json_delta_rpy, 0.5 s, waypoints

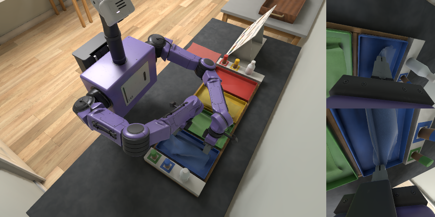R 368 -27 887, -23 -35 -91, 8 -94 34, 2. L 554 -29 887, -1 -35 -94, -1 -94 35, 2. Base. Camera 600 -436 1800, -33 45 -83, 83 56 -3

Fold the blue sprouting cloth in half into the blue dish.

{"right": {"position": {"x": -0.1, "y": 18.8, "z": -22.9}, "rotation": {"roll": -0.8, "pitch": 0.0, "yaw": 0.1}, "grip": 0.00}, "left": {"position": {"x": 0.5, "y": 19.0, "z": -22.8}, "rotation": {"roll": -1.3, "pitch": 0.0, "yaw": 0.0}, "grip": 0.00}, "base": {"forward": 0.2, "left": 0.0, "turn_left": 0.0}}
